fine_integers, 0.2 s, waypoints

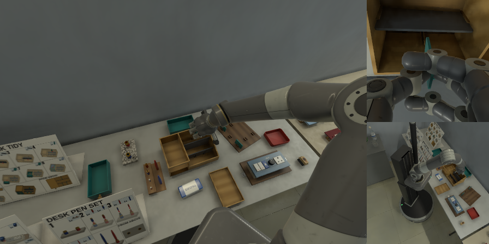R 423 438 160, 8 42 -90, -87 47 14, 0, tips 0 -7 174, 30 -19 147, 0 14 177, -30 -18 147. Base. Head 38 53. Camera -1 202 876, 47 37 -80, 61 -79 0
42324,43770,16028,-14038,24341,4774,0,0,-718,17414,3034,-1851,14720,0,1426,17677,-3034,-1842,14722,0,0,0,6620,9257

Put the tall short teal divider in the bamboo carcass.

42332,43787,14811,-14017,24327,4761,0,0,653,16715,3034,-1811,14779,0,-120,17130,-3034,-1815,14780,14,1,0,6637,9256
